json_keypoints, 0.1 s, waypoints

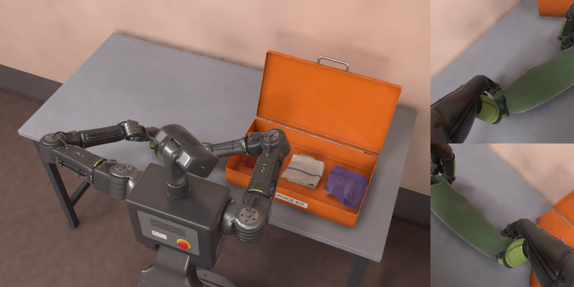R 403 107 15, 0 5 -100, 100 10 0, 22, tips 15 26 125, 21 72 126, 4 54 126, -12 48 122, -28 90 109. L 420 316 15, 0 -7 -100, -99 12 -1, 15, tips 15 -29 125, 21 -59 125, 4 -58 125, -12 -47 121, -28 -91 109. Base. Camera -748 -467 1562, 61 27 -74, 39 -92 -2
{"right": {"points": [403.2, 100.7, 135.2, 382.2, 104.8, 15.3, 423.9, 108.9, 15.5], "thumb": [14.5, 26.2, 125.2], "index": [20.7, 72.1, 125.7], "middle": [4.0, 54.1, 125.7], "ring": [-12.5, 47.7, 122.0], "little": [-27.9, 90.5, 108.8]}, "left": {"points": [420.6, 324.9, 134.8, 403.3, 318.2, 15.0, 437.6, 314.2, 15.3], "thumb": [15.1, -28.8, 124.9], "index": [21.3, -59.1, 125.4], "middle": [4.4, -57.7, 125.3], "ring": [-12.2, -47.3, 121.4], "little": [-27.6, -90.6, 108.7]}, "base": [0.0, 0.0, 0.000]}

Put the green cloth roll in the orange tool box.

{"right": {"points": [403.3, 101.9, 134.1, 384.7, 105.4, 14.2, 421.2, 109.0, 14.3], "thumb": [14.8, 27.1, 125.1], "index": [20.9, 70.0, 125.5], "middle": [4.0, 46.5, 125.8], "ring": [-12.4, 47.9, 121.2], "little": [-27.6, 90.6, 108.9]}, "left": {"points": [421.1, 325.6, 134.4, 410.1, 318.1, 14.6, 431.3, 315.6, 14.7], "thumb": [15.2, -37.3, 124.2], "index": [21.3, -57.9, 125.0], "middle": [4.4, -51.6, 125.4], "ring": [-12.1, -46.6, 121.1], "little": [-27.3, -90.8, 108.8]}, "base": [0.0, 0.6, 0.000]}
